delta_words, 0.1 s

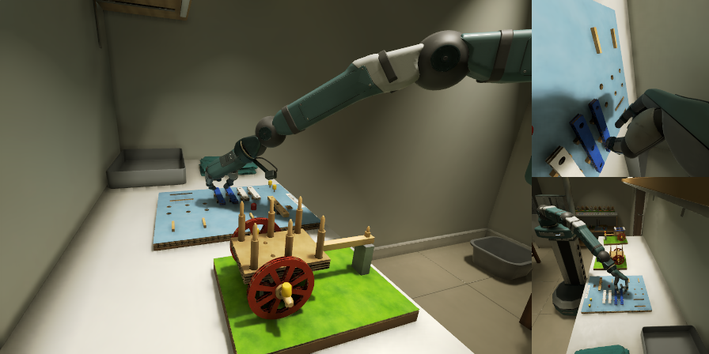R -121 264 724, -17 77 62, -95 5 -32, 10, tips 15 29 124, 15 65 125, 7 44 74. Base. Camera 326, 1 30 95, 100 -5 0

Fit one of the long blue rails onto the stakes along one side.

R left 2 down 4 tipaway 0 close 1t500500500i500500500m500500500 B500500500
